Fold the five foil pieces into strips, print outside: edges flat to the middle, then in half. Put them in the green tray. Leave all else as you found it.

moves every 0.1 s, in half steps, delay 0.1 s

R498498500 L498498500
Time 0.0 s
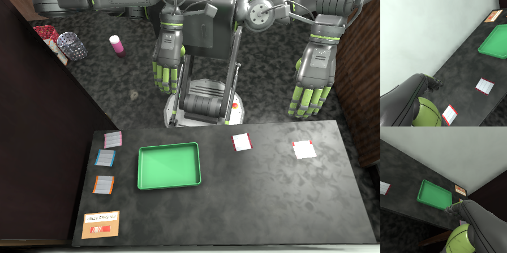C563 R477633367500600500473499404096t515488623i521606624m504606625r487607622l472604602e407578388 L557627342501600500526500596096t515512623i521394624m504394625r487393622l472396602e618599414

Rm500498500
Ri498500500m500481499r500489501l500498501
R498500500i496500500m500456485r500458494l502476507
Ri495500500m502445462r502437467l506446496
Rm502460456r503450448l507439468
Ri498500500l505462455
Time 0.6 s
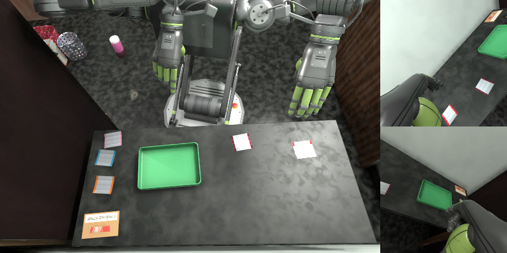C563 R477633367499600500473499404076t515488623i517605624m505552599r488550602l476562605e408577388 L557627342500600500527500596096t515512623i521394624m504394625r487393622l472396602e618599414

Rl501489465
Rm500499494l500500486
Rm500500495r500501495l501500495
Rl501501497 Lt507496501i500497499m500499500
Rl500501497 Lt537474501i501491496m500491499r500496499
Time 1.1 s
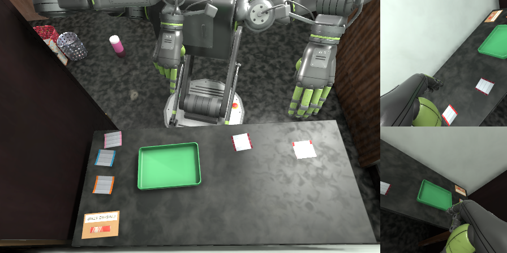C563 R477633367499600500473499404072t515488623i515605624m506544575r490540568l479538562e408577388 L557627342500600500527500596096t515512623i521394624m504394625r487393622l472396602e618599414

Rr500500499l500501499 Lt558443487i503475486m500478495r499487495l497496497
Lt550418467i505470479m500461483r497472485l494491493
Lt509413453i504473478m500465479r496470480l490484486
Lt485440464i503484485r496479484l491484485
Lt480469481i501495495m500492492l494492492
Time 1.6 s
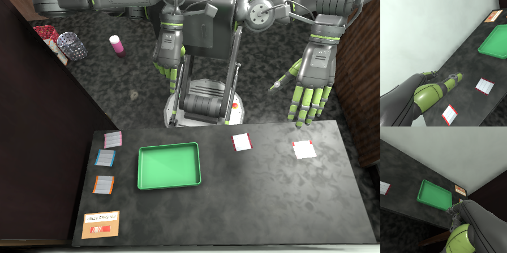C563 R477633367499600500473499404072t515488623i515605624m506544574r490540566l479539560e408577388 L557627342500600500526500596044t574416587i526363605m504352607r484362605l465385595e618599414

Lt490490494i499501501m500499499r499498498
Lt495506505i493526520m500521515r500511509l499501501
Lt492522512i491558527m500575519r502550521l502524513
Lt482536511i493579519m502601484r506590499l511563507
Lt470544500i497561506m502578454r507585459l515575477
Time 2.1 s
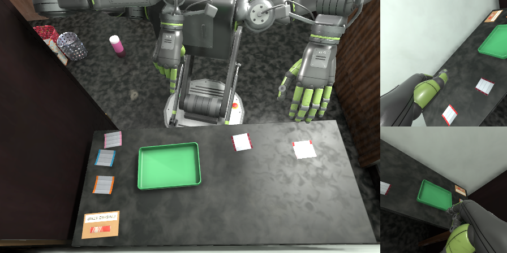C563 R477633367499600500473499404072t515488623i515605624m506544574r490540566l479539560e408577388 L557627342500600500526500596000t550419588i517415628m503424620r485412620l466411605e618599414

Lt472534495i500533497m503533455r505548450l511550456
Lt482522494r502512468l507516466
Lt491510498m500501494l503501487
Lt496504498i501504499r500500495l501500495
Lt498502498i501504499 B499504503
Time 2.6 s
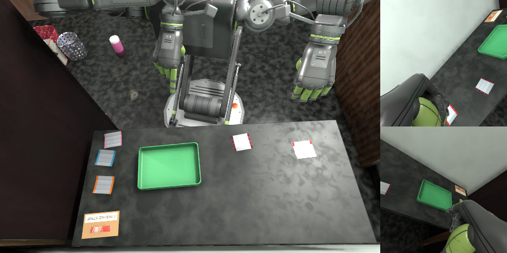C563 R477633367499600500473499404072t515488623i515605624m506544574r490540566l479539560e408577388 L557627342500600500527500596000t522454582i517448625m506456575r490461569l477462563e618599414

Li500504499 B497513510
Lt500501499i500503499 B494525520
B492537529
Li500500501 B489546537
Li500500501 B487552541
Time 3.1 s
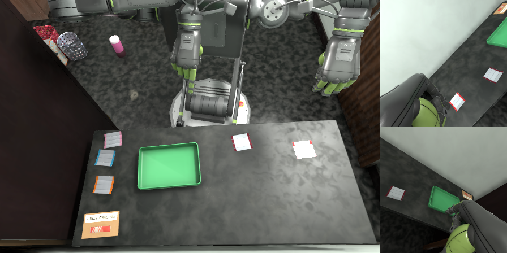C563 R494633366500600500480500402072t515488623i515606624m506544574r490540566l479539560e421577383 L576627346501600500520499598000t521456580i517453624m506457574r490460567l478461560e630600421

B486555543
B487554543
B488549540
Li500499501 B490542534
B493532525
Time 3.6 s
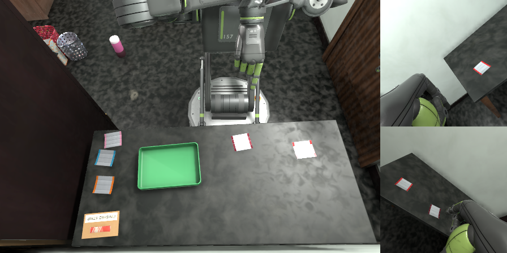C563 R539633368499600499497499400072t515488623i515606624m506544574r490540566l479539560e466578372 L623627362500600500503500600000t521456580i517452624m506457574r490460567l478461560e665599447

B495520517
B498508507
hold
hold
hold
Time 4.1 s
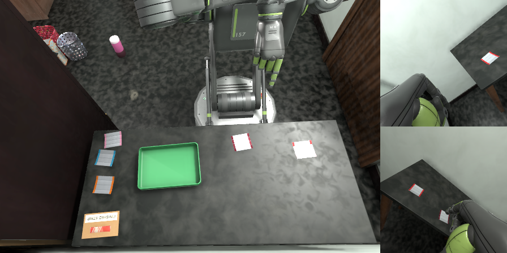C563 R545633370500600499500499400072t515488623i515606624m506544574r490540566l479539560e472578371 L629627366501600500500500600000t521456580i517452625m506457574r490460567l478461560e670599452

hold
hold
hold
hold
hold
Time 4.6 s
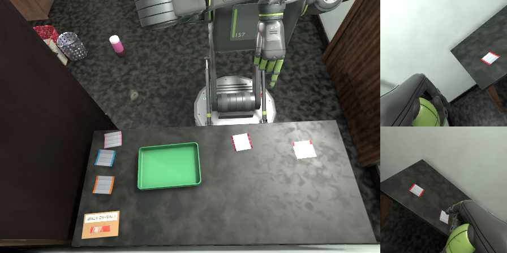C563 R546633369499600499500499400072t515488623i515606624m506544574r490540566l479539560e473577371 L630627366500600500500500600000t521456580i517452625m506457574r490460567l478461560e670599452

hold
hold
R496504488
R488516464502496496500
R476534436502492494500e446540486
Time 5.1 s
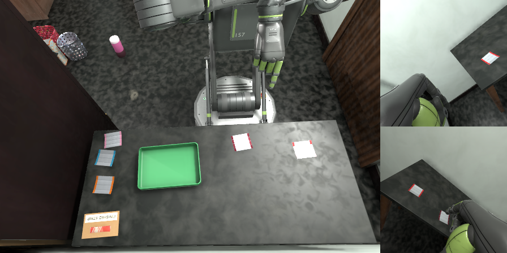C563 R546634368500600499500499400072t515488623i515605624m506544574r490540566l479539560e473578371 L630627366500600500500500600000t521456580i517452625m506457574r490460567l478461560e670599452

R460554412502488496500e428552490
R446570406500486498500e418564494
R436580414498486500500e416574498
R438576434498486502500e428562506
R450560458498490502500
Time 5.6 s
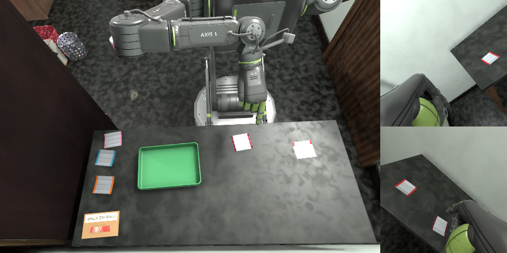C563 R533651345501600501511501401072t515488623i515606624m506544574r490540566l479539560e454593368 L630627366500600500500500600000t521456580i517452625m506457574r490460567l478461560e670600452

R472532480498494502500
hold
R498500500
hold
hold
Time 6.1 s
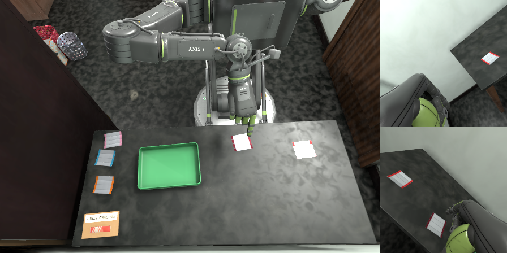C563 R528657341500600500516500401072t515488623i515606624m506544574r490540566l479539560e447600369 L630627366500600500500500600000t521456580i517452625m506457574r490460567l478461560e670600452

hold
hold
hold
R496498500
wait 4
L496500498500502502500
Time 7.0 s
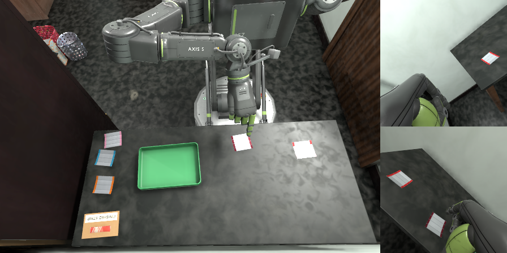C563 R527657341500600500515500401072t515488623i515606624m506544574r490540566l479539560e447600370 L630627366500600500500500600000t521456580i517452625m506457574r490460567l478461560e670600452

L492506492500508504500
L484514482498518510500
L474522472496528514500
L464530462494538518500
L452536454490546522500
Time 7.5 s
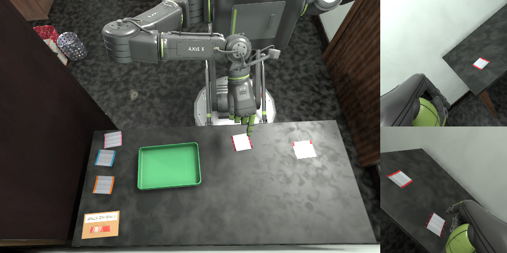C563 R527657341500600500515500401072t515488623i515606624m506544574r490540566l479539560e447600370 L626631361492600499516502599000t521456580i517452625m506457574r490460567l478461560e672605448

L440540448486550526500
L426540442482552526500
L414540440478552526500
L402542438472552526500e498570410
L396540442470548524500e488558410
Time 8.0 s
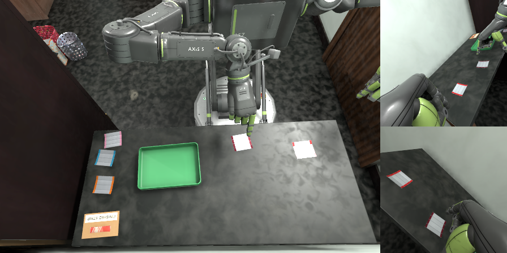C563 R527657341500600500515500401072t515488623i515606624m506544574r490540566l479539560e447600370 L606642346467594494557525578000t521456580i517452625m506457574r490460567l478461560e676623430

L388538448468544520500e478548406
L386538456468538516500e474542412
L390534464470532514500e470534420
L400532472474526510500e466528426
L410528480476522506500e468520436
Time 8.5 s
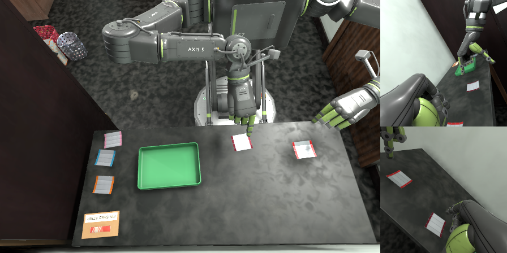C563 R527657341500600500515500401072t515488623i515606624m506544574r490540566l479539560e447599370 L576653333448584486574553543000t521456580i517452625m506457574r490460567l478461560e670636405

L428522488480516504500e472512450
L446516494484512504500e478508464
L466508498490506502500
L486504500496502500500
L496500502
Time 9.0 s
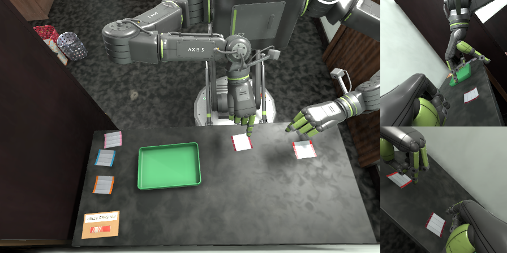C563 R527658341500600500515500401072t515488623i515606624m506544574r490540566l479539560e447600370 L560658330443580481576560526000t521456580i517452625m506457574r490460567l478461560e663640393

hold
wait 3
L500496502
L498496504
L498496504
hold
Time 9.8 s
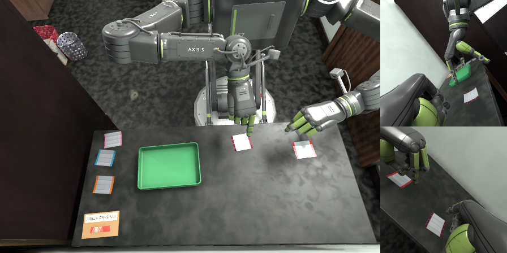C563 R527657341500600500515500401072t515488623i515606624m506544574r490540566l479539560e447600370 L560658331443580481576560526000t521456580i517452625m506457574r490460567l478461560e663640393

hold
R498514500t500502501i500498501 L478510498
R496532498t500512501i500489501 L456524496
R494548494i500488501 L434538492
R494552494t500513501i500488498 L428544492e460510452
R494546496i500488488 L444544496e468512466
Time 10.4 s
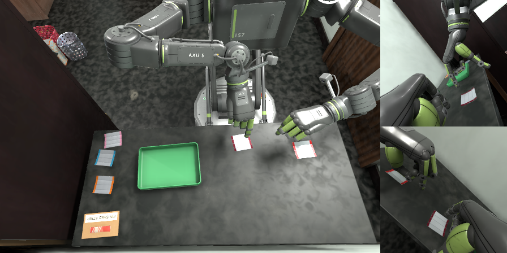C563 R527664340500600500515500401058t515496625i515595625m506544574r490540566l479539560e446603368 L552663329443580481576560526000t521456580i517452625m506457574r490460567l478461560e658642387

R496534498t500503498i500486483 L468540498e480516482
R498516500t500506493i501489486 L488524502
Rt500510485i501492493 L498508502
Rt500510484i500497499
R500498502t500510488i500497500
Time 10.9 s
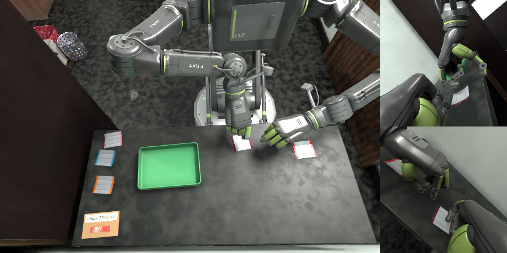C563 R526672339500600500515500401035t516510618i516576608m506544574r490540566l479539560e446608367 L544671329443580481576560526000t521456580i517452625m506457574r490460567l478461560e653645382

Rt499500501i500497499l500500499
Rt500505501i501491497m501500498r500500498l500500498
R500498502t501503498i500500499m501500500r500500499l500500499
Rt501508495i500497499m500500499r500500499l500500499
R502498502t500498497i499504501m500500501r500500501l500500501
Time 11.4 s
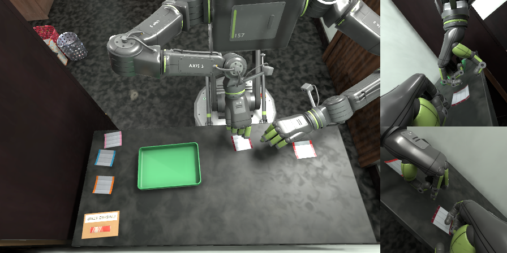C563 R526672339500600500515500401022t516519609i517569606m507544573r490540565l479539559e446608367 L544671329443580481576560526000t521456580i517452625m506457574r490460567l478461560e653645382

Rt500499499i499503501
R500498502m500500501
Ri500501501
hold
Le496520504
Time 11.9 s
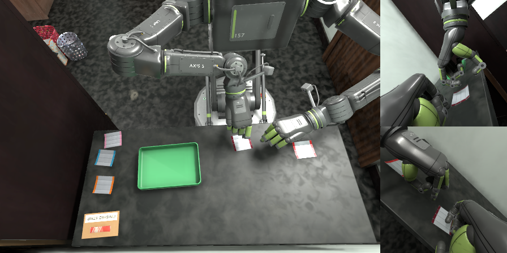C563 R526672339500600500515500401023t516520606i517573608m506544574r490540566l479539559e447608367 L544671329443580481576560526000t521456580i517452625m506457574r490460567l478461560e653645382

Le494534508
Le492534508
hold
hold
R498498500 L498498502
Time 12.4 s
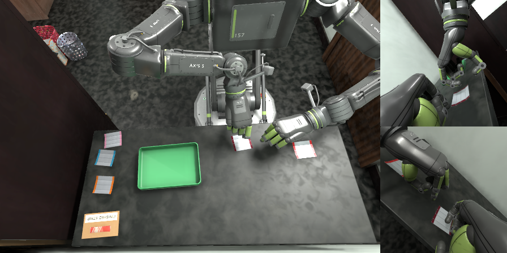C563 R526672339500600500515500401023t516520606i517573608m506544574r490540566l479539559e447608367 L544671329443580481576560526000t521456580i517452625m506457574r490460567l478461560e652650384

R494498494498500498500 L486498500
R490500486496500498500 L470496496
R484500480494500498500 L456496492
R482502474492502498500 L450498492
R482506474490500498500 L458504496
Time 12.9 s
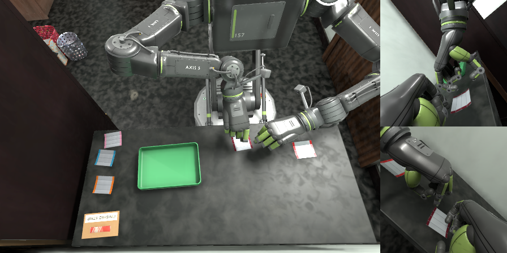C563 R524672335501600497515497401023t516520606i517573608m506544574r490540566l479539559e444609368 L537671327443580481576560526000t521456580i517452625m506457574r490460567l478461560e649650380

R486510478492500500500 L474510498
R492514488496500500500e494506502 L490510498
R498516498 L498508500
R500516502 L502508502
R500514502 L502508504
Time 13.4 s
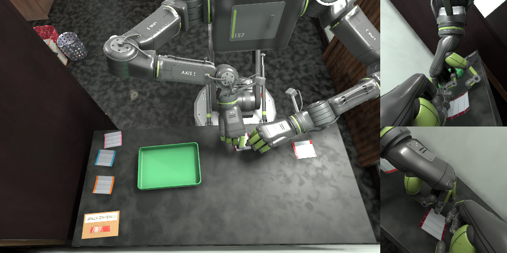C563 R521676331501600492515492401023t516520606i517573608m506544574r490540566l479539559e442612369 L532674326443580481576560526000t521456580i517452625m506457574r490460567l478461560e644651376

R500514502 L502508502
R500514502 L502510502
R500510502
hold
Rt501500501 L500498502
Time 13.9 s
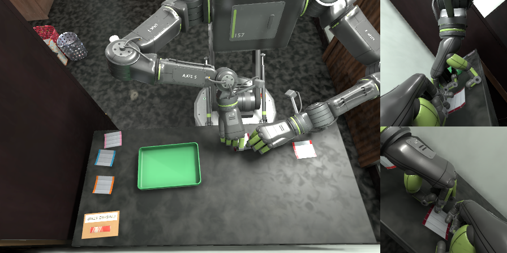C563 R521679331501600492515492401023t516521606i517573608m506544574r490540566l479539559e442614369 L533676327443580481576560526000t521456580i517452625m506457574r490460567l478461560e644653377

R500502500
hold
L500502502
L502504502
Rt501500502
hold
L500500500i500501500
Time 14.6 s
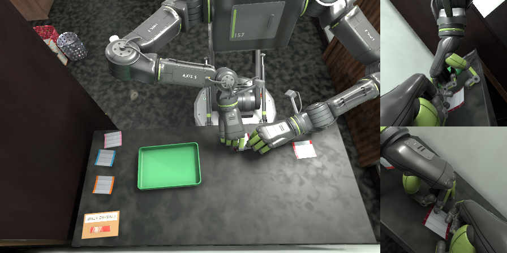C563 R521679331501600493515492401023t516521606i517573608m506544574r490540566l479539559e442614368 L533676327443580481576560525000t521456580i517451625m506457574r490460567l478461560e644653377

R500504500 Li500502499
hold
Rt502501501
Li499499500
Li499500500
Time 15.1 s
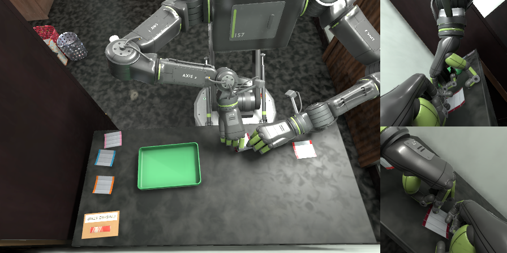C563 R521679331501600493515492401023t516520607i517573608m506544574r490540566l479539559e442614368 L533676327443580481576560526000t521456580i518454624m506457574r490460567l478461560e644653377

hold
L500504500i499498501
L502506500
hold
Rt502501500 L500506500
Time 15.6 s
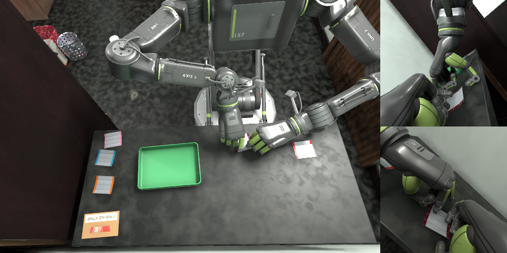C563 R521679331501600493515492401023t516520607i517573608m506544574r490540566l479539559e442614368 L533677327443580481576560525000t521456580i517452625m506457574r490460567l478461560e644654377

hold
Li500501500
R500502500t501497501i499505500
R500498490498490500500t500496502 L500508502
R500496482496482498500t500495502 L500510502
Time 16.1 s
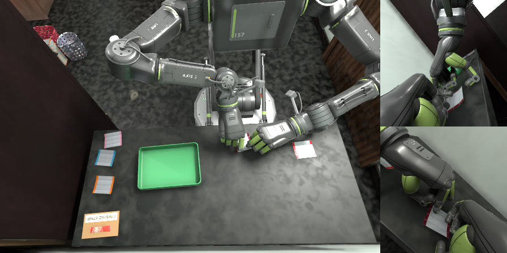C563 R521679331501600493515492401023t516520606i517574608m506544574r490540566l479539559e442614368 L533677327443580481576560525000t521456580i517452625m506457574r490460567l478461560e644654378

R500496482498486498500t500496501 L500512502
R502500484
R504500486t499499500
R502500490t499500500
R500498492 L500510500i500502499
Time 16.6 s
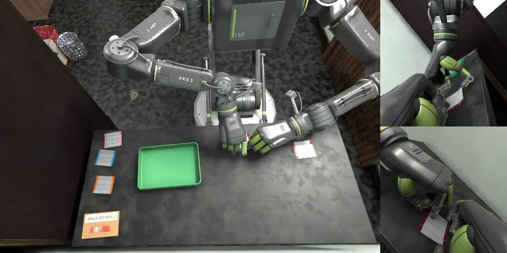C563 R522678327502600492524492403031t516515608i516578608m506544574r490540566l479539559e441614369 L533677327443580480575561525000t521456580i517451625m506457574r490460567l478461560e644654378

R500496496
R500494498t500501500
R502492498t500502499
R502492498
R502492496e502486500
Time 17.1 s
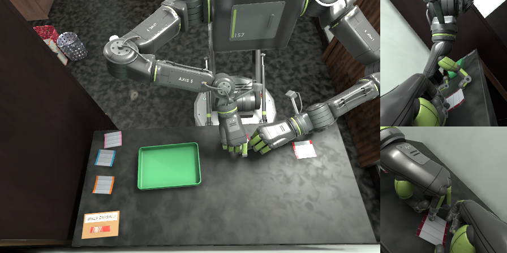C563 R522678326503600492524491403031t516515608i516578608m506544574r490540566l479539559e441614369 L533677327443580480575561525000t521456580i517452624m506457574r490460567l478461560e644654378

R502492494e502488500
R502494492
R502496492
R502496494
R502498494 Li499500500
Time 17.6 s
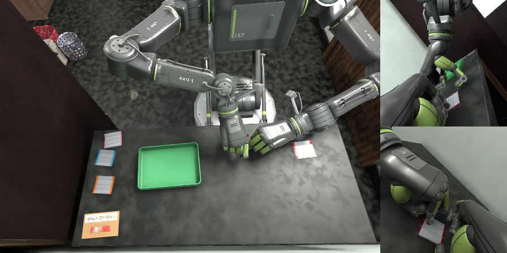C563 R522676324503600492524491403030t516516607i516578608m506544574r490540566l479539559e442612369 L533677327443580480575561525000t521456580i517452624m506457574r490460567l478461560e644654378

R502500494t500501500
R502500494
R502500494
R500502494 Li500501499
R500504496
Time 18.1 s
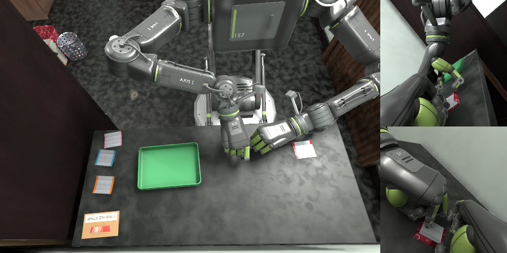C563 R523676322503600492524491403029t516517607i516578608m506544574r490540566l479539559e443612369 L533677327443580480575561525000t521456580i517451625m506457574r490460567l478461560e644654378

R500504496
R502506496
R500512498t500499500
R500518500
R500522502
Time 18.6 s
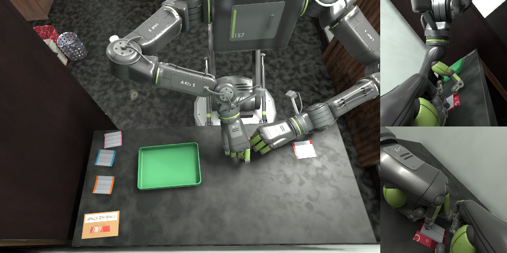C563 R523678321503600492524491403029t516517607i516578608m506544574r490540566l479539559e443614368 L533677327443580480575561525000t521456580i517452625m506457574r490460567l478461560e644654378

R498530502t500499500
R498532500 Li500500499
Li500499500
R496532498t502497501
Rt503497501
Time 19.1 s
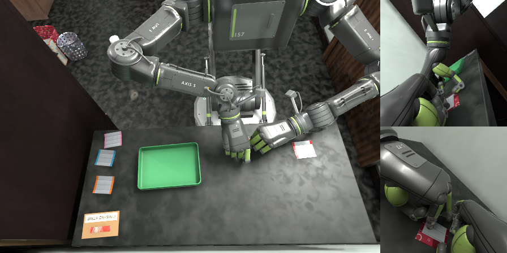C563 R524679321503600492524492403028t514518606i516578608m506544574r490540566l479539559e444615368 L533677327443580480575561525000t521456580i517452625m506457574r490460567l478461560e644654378

Rt503496501 L498508500i499498500
Rt504496501 L498496500
L496482498
L498478496i499497500
Rt504495502 L502484500500498500500i500498501
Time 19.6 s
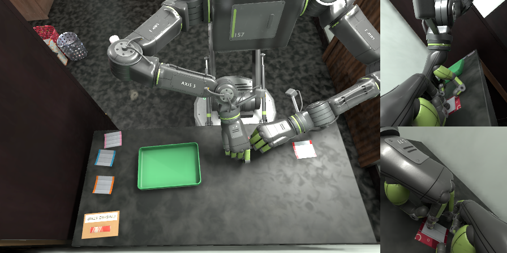C563 R524679321502600492524492403028t515518606i516578608m506544574r490540566l479539559e444614368 L533674327443580481576560525000t521456580i517453624m506457574r490460567l478461560e644653377

L500494514500492498500i500499500
L494502530500486498500e510510514
L492504530500486502500e502534520
Rt504496501 L490512512502490502500i500502500e496530512
L492518500e492518504
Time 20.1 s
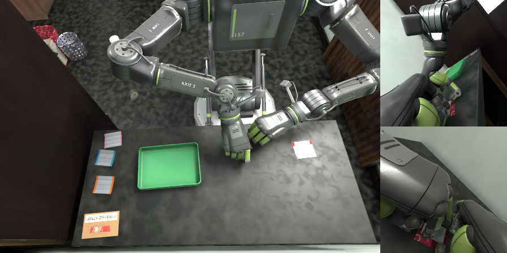C563 R524679321502600492524492403029t515517607i516578608m506544574r490540566l479539559e444614367 L532674333445580476573560532000t521456580i517452624m506457574r490460567l478461560e646654379

L498524496500500500500
R498528502t504495501 L504524498i500499500
R498518504 L504518498i500499500
R496506504 Li500502500
R496496502 Li500502500
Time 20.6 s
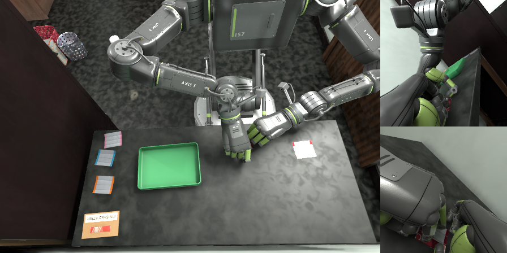C563 R524678321502600493524492403030t518516607i516578608m506544574r490540566l479539559e444614367 L532677333444579475573561532000t521456580i517448625m506457574r490460567l478461560e646657381

R492488504498500500500 L498512500
R484484506500500500500t499499500 L498506500i501505499
R484486506502500500500t497503499e486486512 L498504500i501508498
R492492506t497504499 Li501509497
R498496504
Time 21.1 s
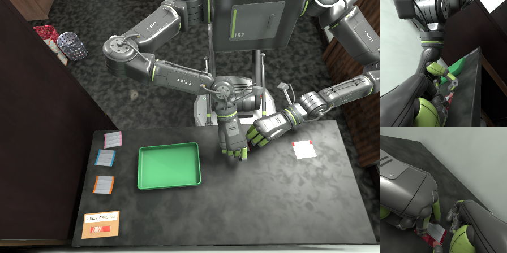C563 R521676322502600494524493403032t518514607i516578608m506544574r490540566l479539559e441612369 L532677332445580475573561532000t521456580i517448626m506457574r490460567l478461560e645657380

hold
Li501506498
R500500500502502502500 Li501507498
R500504500508508502500 L502508504
R500506500514512504500 L502510504i501508497
R500506500516512504500 Li502509497
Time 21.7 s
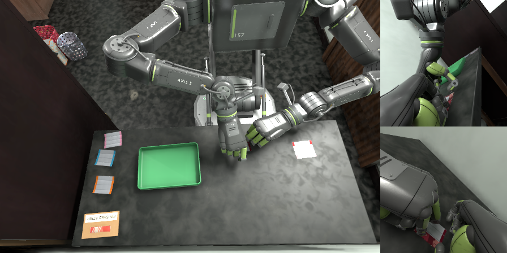C563 R521676322501600496522496402030t516516607i516578608m506544574r490540566l479539559e442611369 L532677332445580475573561532000t521456580i517449625m506457574r490460567l478461560e645657380

R500506500516510504500 L502512502
R500506500518506504500
R500506502516502502500 Li501509497
R500502504
R498500510 L502512504i501510496
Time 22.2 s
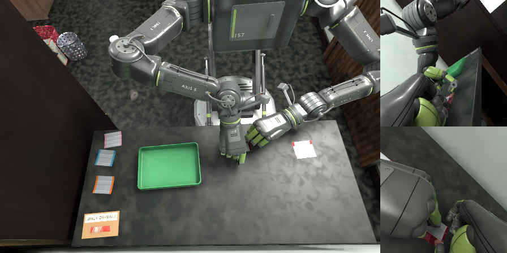C563 R520678323498599512514512402029t516516607i516578607m506544574r490540566l479539559e446611367 L532677332444579475573561532000t521456580i518450625m506457574r490460567l478461560e645657380

R498500512
R498500510i500499500 Li502511496
R500498508 Li502511496
R500496504
R500492502 Li502512495
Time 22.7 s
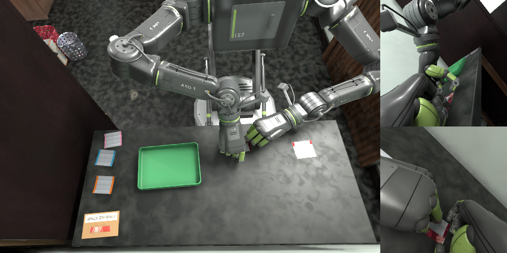C563 R520678325498599512515512402029t516516607i516577607m506544574r490540566l479539559e446611367 L532677332444579475573561532000t521456580i517450625m506457574r490460567l478461560e645657380

R500490504
R500492506 Li502513495
R500492506 Li501513495
R498492506
R498494508 Li502512495
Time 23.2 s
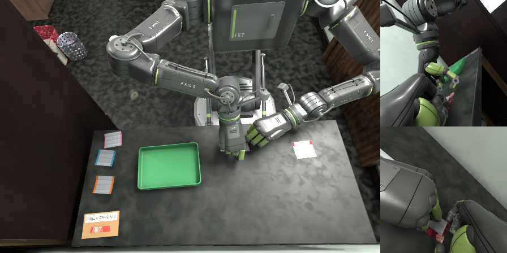C563 R520677325499599513515513402029t516516607i516577607m506544574r490540566l479539559e445610367 L532677332444579475572561532000t521456580i517451625m506457574r490460567l478461560e645657380

R498496508 Li502510496
R500496508
R500498508 Li501508497
R498498510 Li500508496
R498500510
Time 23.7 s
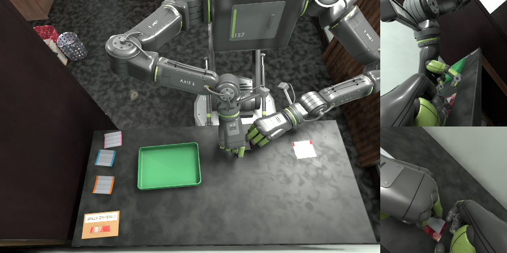C563 R520676327499599512515512402029t516516607i516577607m506544574r490540566l479539559e444610368 L532676332444579475572561532000t521456580i519455623m506457574r490460567l478461560e645657380

R498500508 Li500505498
R498502508
R498504508e500494502
R500508506 Li501506497
R500508504 Li501506498
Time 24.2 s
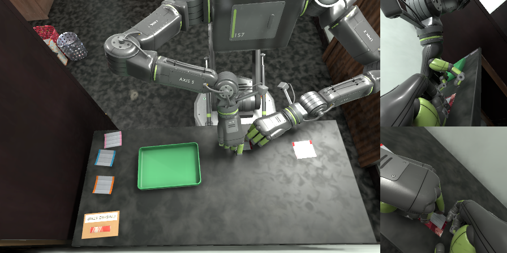C563 R519677330498599512515512402029t516516607i516577607m506544574r490540566l479539559e443609369 L532676332444579475573561532000t521457580i518455623m506457574r490460567l478461560e645657380

R500514504 Li500504498
R500520502 Li501505498
R500528500
R500534502i500502502 Li500504499
R500532506i499504504
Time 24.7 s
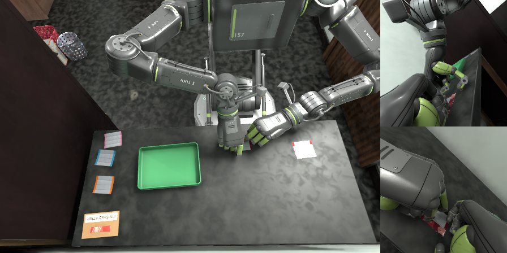C563 R519679330499599510514510402028t516516607i517574604m506544574r490540566l479539559e444611368 L532676332444579475573561532000t521456580i518454624m506457574r490460567l478461560e646657380

Li500503499
Ri498506507 Li500504499
Ri498507507
R500528508510498504500t499500500i498508508 L500508498i500503499
Ri498509508 L498494496
